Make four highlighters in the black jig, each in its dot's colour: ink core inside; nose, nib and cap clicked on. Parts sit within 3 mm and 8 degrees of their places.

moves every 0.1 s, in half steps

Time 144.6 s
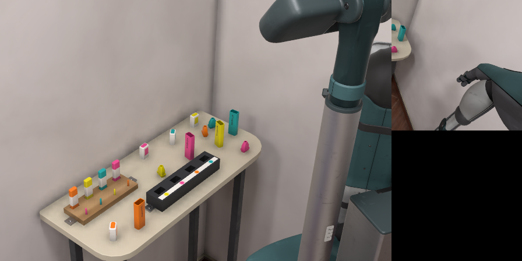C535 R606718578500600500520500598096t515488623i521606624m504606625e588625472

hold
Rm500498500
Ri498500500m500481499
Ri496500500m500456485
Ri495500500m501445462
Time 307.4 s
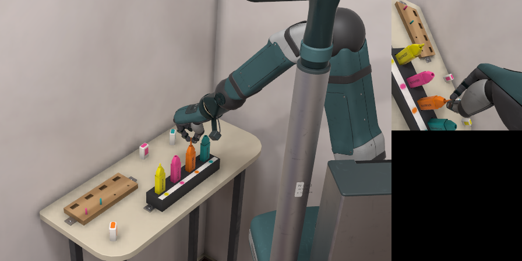C535 R507740589509594532408496538000t515537624i516554625m506543569e575629520

R501510498
R501508498
R500506498
R500504500
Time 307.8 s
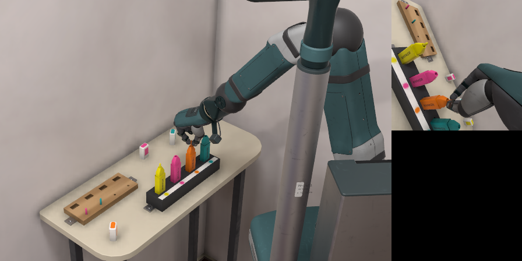C535 R508742589509594532408496538000t515537624i516554625m506543569e575629521

hold
hold
hold
Rt500501500i500498500
Rt500501500i500499500
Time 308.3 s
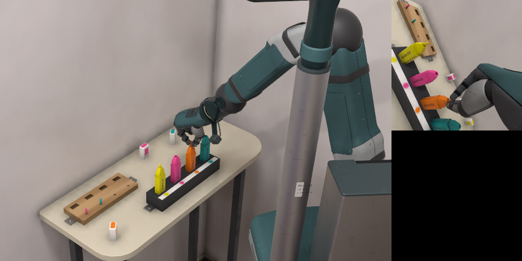C535 R508742589509594532408496538000t515537624i516554625m506543569e574629521

Rt500498500i500502500
Rt500496500i499504500
Rt500492500i499510500m500500501
Rt500494500i499509500m500500502
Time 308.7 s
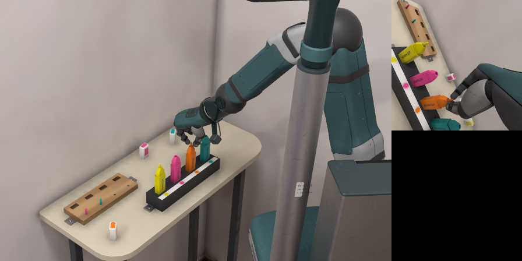C535 R508742589509594532408496538003t515533624i516558625m506543569e574629521

Rm500500502
Rm500500502
R500494500498502500500m500500502
R500486502494506499500m500500502
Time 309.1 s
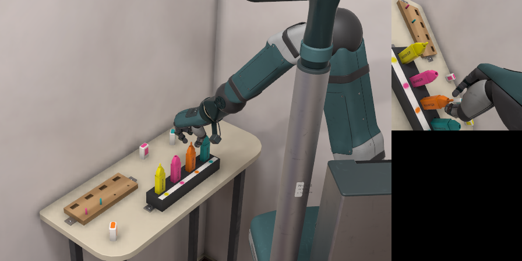C535 R507742589509595531408496539009t515529624i515564625m506543572e575629521

R497480507484514500500m500500502
R493482512473524498500
R490488517462534497500
R486494520457542494500
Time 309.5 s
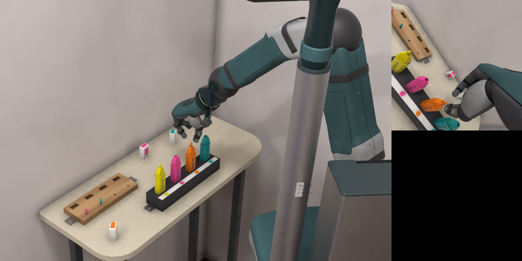C535 R506738591514598511416506553010t515529624i515564625m506543574e574630523

R486498518461540493500
R489504515470534493500
R496506509478526495500
R499508506489514498500
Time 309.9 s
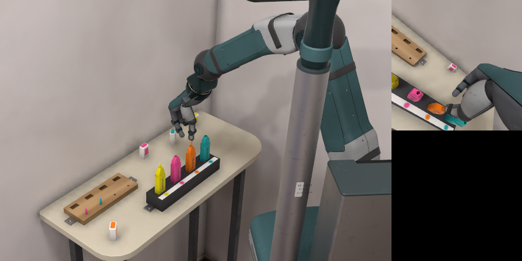C535 R504739592518597483432525570010t515529624i515564625m506543574e568634529

R500510502496506499500
R502514501
R500516502
R500516500
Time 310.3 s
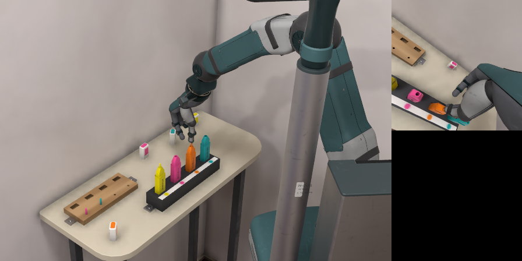C535 R504741593518596481435526571010t515529624i515564625m506543574e567635531

R500518498
R500520500
Rt501503501
hold
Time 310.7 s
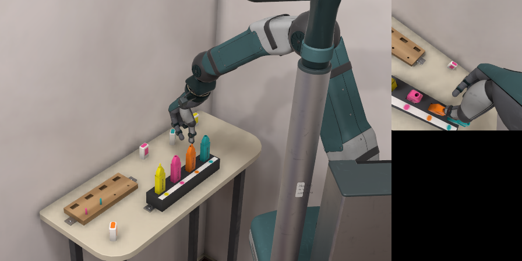C535 R504741593518596481435526571013t514526624i515564625m506543574e566635531

Rt502505500
hold
Rt502506499
Rt502507499
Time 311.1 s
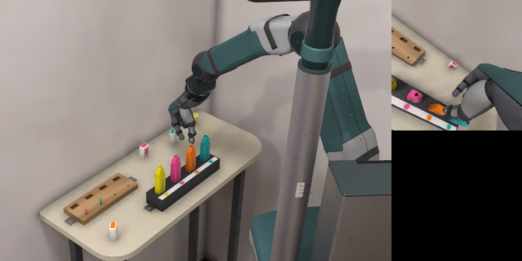C535 R504741593518596480435527571013t514526625i515564625m506543574e566635531

hold
R501512498t503508499
R501500496
R499490496502498501500
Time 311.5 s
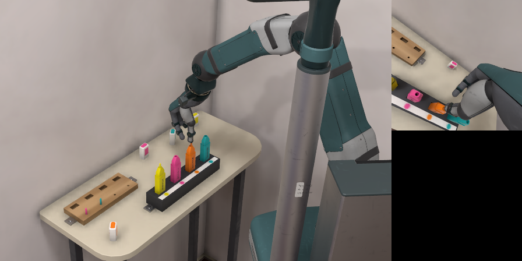C535 R504741593518596480435527571008t516531624i515564625m506543574e567635531

R497482495
R482484484505490503500t500500499
R456496463509476502500t499496500
R431512442513462503500t498496501i500499500
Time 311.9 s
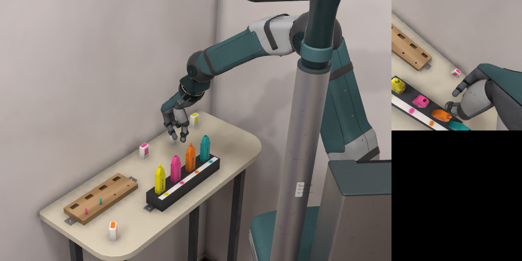C535 R500739589519597485428524565006t517533624i515564625m506543574e567634528

R412524424517454504500
R402530414520450506500
R399532411520448508500
R398532409520448508500
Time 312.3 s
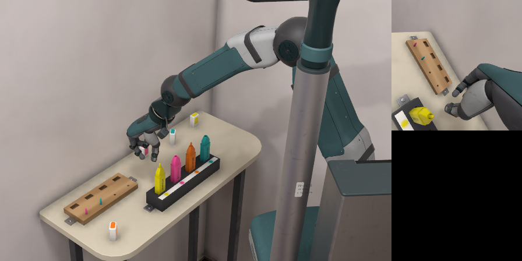C535 R477745572516598508407513534008t515530625i515564625m506543574e559636525

R398532407521450510500
R400532406521452510500
R403532410519454510500
R410530416519460510500
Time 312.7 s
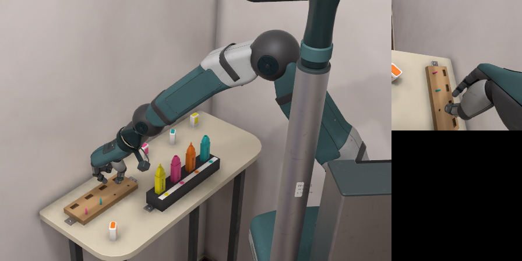C535 R456752555505596527400505501008t515530625i515564625m506543574e547642520

R423526428517466510500
R442522444512476509500
R462524462508484506500
R478522478
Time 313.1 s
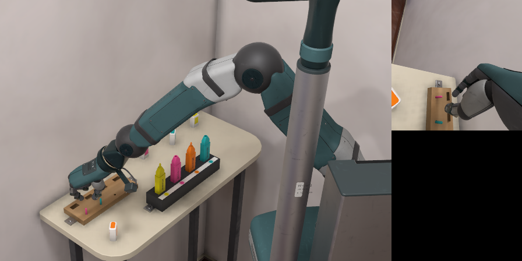C535 R445757546495594534401501485008t515530625i515564625m506543574e539647517

R491520490500496502500
R499514496
hold
R500500500500500500500
R500500500
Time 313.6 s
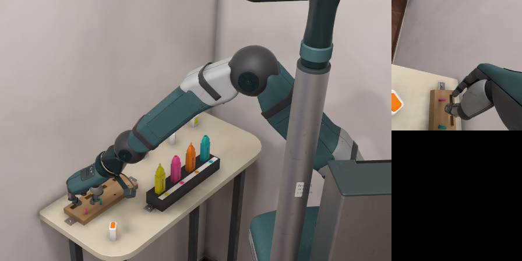C535 R444759545494594535401500484008t515530625i515564625m506543574e537649517

hold
R500502500
R500508500
R500516498
R500524498
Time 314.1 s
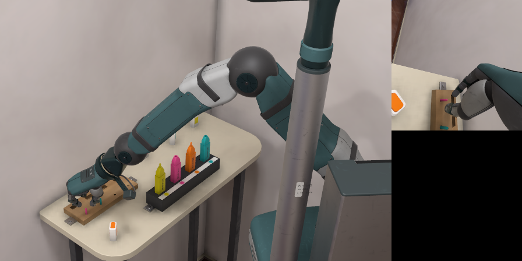C535 R444761545494594535401500484008t515530625i515564625m506543574e536650517

R500526500
R500520500
R502510500
R502504500
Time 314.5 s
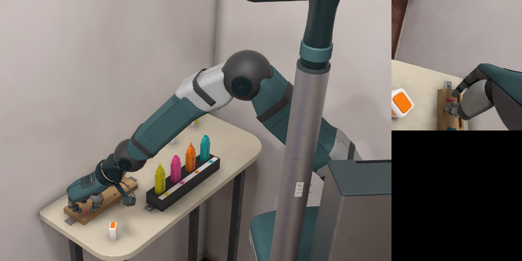C535 R444765545494594535401500484008t515530625i515564625m506543574e534652518

hold
hold
Rt500506500i500495500
hold
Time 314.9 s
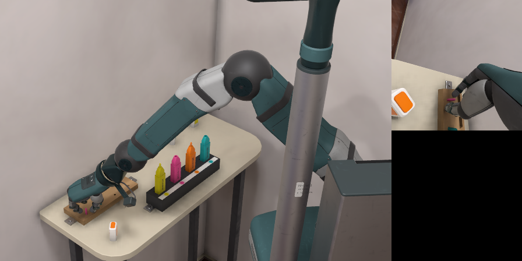C535 R444766545494594535401500484005t515533625i515561626m506543574e534652518

Rt500506500i500494500
Rt500503499i500498499
Rt501505499i501495499m500500498
Rt500502499i500497499m499500500
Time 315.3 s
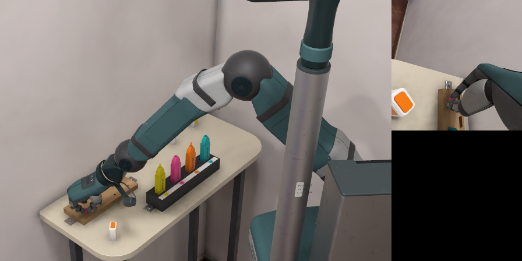C535 R444765545494594535401500484000t515538624i516556625m506543573e534652518

R500496500t500503499i500497499m500500498
R500492500m500500498
R500486500m500500497
R500480500i500498500m500500497
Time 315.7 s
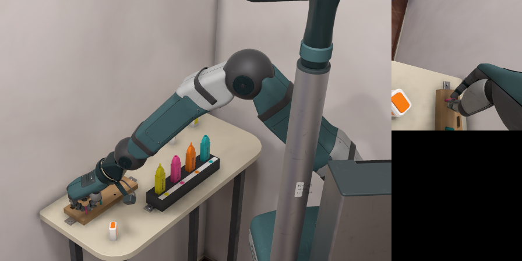C535 R444763545494594535401500484000t515539624i516556625m506544571e535651518

R500478500
R500480500m500500498
R500488500
hold
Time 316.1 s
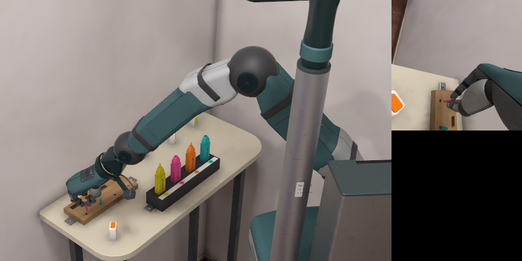C535 R444760545494594535401500484000t515539624i516555625m506544568e537649517

hold
R502490500
R505476503
R519452512500504502500
